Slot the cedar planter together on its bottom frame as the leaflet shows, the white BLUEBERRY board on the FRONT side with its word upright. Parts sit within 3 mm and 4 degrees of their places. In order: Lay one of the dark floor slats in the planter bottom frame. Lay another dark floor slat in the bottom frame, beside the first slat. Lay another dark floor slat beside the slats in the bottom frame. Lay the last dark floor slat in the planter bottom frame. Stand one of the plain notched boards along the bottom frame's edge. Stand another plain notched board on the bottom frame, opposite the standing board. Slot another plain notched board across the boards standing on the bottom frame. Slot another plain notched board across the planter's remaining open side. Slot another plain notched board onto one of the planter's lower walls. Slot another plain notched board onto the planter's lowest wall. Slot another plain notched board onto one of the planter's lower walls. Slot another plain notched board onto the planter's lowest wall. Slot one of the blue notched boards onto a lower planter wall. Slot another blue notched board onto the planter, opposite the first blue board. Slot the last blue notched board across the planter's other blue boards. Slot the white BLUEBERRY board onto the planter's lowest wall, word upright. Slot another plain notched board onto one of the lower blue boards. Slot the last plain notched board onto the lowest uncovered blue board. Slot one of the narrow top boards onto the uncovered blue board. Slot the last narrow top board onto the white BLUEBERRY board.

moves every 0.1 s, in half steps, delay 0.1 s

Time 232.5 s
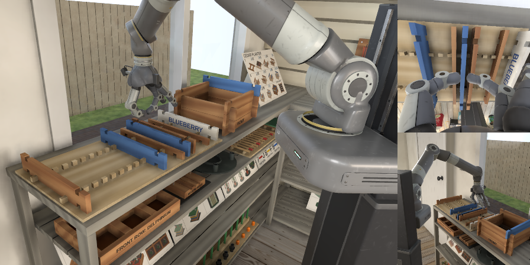C524 R460588483503600504557495582011t500482658i530624657m500516660r470624657e505479403

R537526475
R540528473
R531530477
R519530485
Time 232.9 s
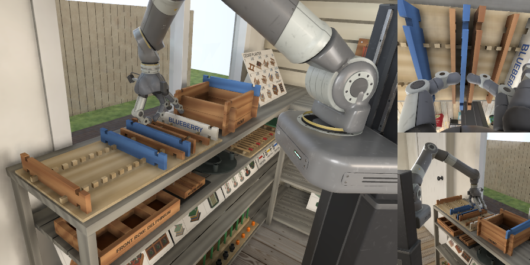C524 R468593478503600504557495582011t500482658i530624657m500516660r470624657e507477399

R509528494
R502520498
R502510500
R500502500502500500500
